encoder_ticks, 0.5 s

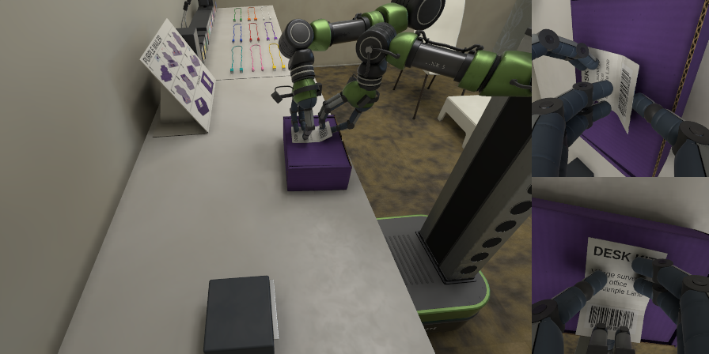R joints -14 18 72 40 -89 92, 540 -36 100, -2 0 -100, 20 -98 0, 25, tips 0 -22 146, 12 20 146, -12 20 146. L joints -39 1 94 0 -96 34, 471 -31 113, 63 -6 -78, -77 7 -63, 17, tips 0 19 146, 12 -16 147, -12 -16 147. Torso joints 818. Base. Camera 683 651 571, -3 -73 -68, -100 8 -3
1893,2248,2868,2505,1036,3096,25,0,-22,146,12,20,146,-12,20,146,1607,2062,3122,2054,951,2432,17,0,19,146,12,-16,147,-12,-16,147,818,0,0,2048

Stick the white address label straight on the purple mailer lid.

1894,2247,2863,2506,1037,3092,28,0,-23,145,12,25,148,-12,20,147,1634,2106,3094,2123,830,2419,16,0,17,145,12,-16,147,-12,-16,147,817,0,0,2048
